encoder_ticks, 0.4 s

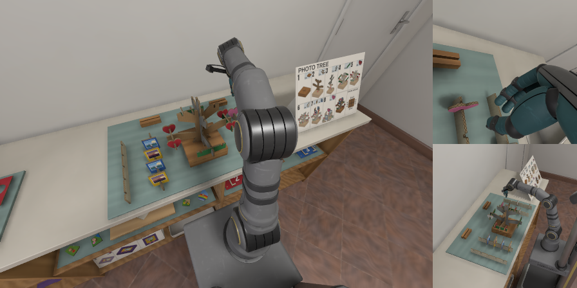R joints 8 12 -8 83 -22 56 41, 523 -176 199, -1 0 -100, 65 -76 -1, 16, tips 12 25 105, 18 54 105, 3 54 105. Torso joints 410. Base. Head -23 51. Camera 10 128 577, 58 -25 -78, -39 -92 0
2139,2187,1953,2988,1801,2684,2517,16,12,25,105,18,54,105,3,54,105,410,0,0,2048,1784,2627

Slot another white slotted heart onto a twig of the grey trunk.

2310,2175,1960,3060,2010,2539,2062,16,13,25,105,17,54,105,3,54,105,410,0,0,2048,1785,2626
